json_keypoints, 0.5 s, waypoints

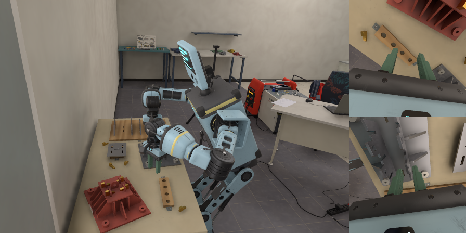R 417 -27 979, 0 0 -100, 100 8 0, 22. L 441 356 1005, 0 0 -100, 57 -82 0, 44. Base. Camera 539 1297 1677, -17 -90 -40, -98 17 5
{"right": {"points": [417.1, -26.7, 1099.2, 396.1, -28.6, 979.2, 437.9, -25.1, 979.2]}, "left": {"points": [440.3, 355.3, 1124.8, 458.8, 329.2, 1004.8, 422.4, 382.0, 1004.9]}, "base": [0.0, 0.0, 0.000]}

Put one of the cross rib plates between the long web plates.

{"right": {"points": [452.3, -213.7, 1086.4, 427.5, -213.7, 966.4, 477.4, -212.1, 966.4]}, "left": {"points": [440.2, 354.3, 1125.1, 458.8, 328.4, 1005.0, 422.3, 381.2, 1005.2]}, "base": [-0.1, 0.0, 0.000]}
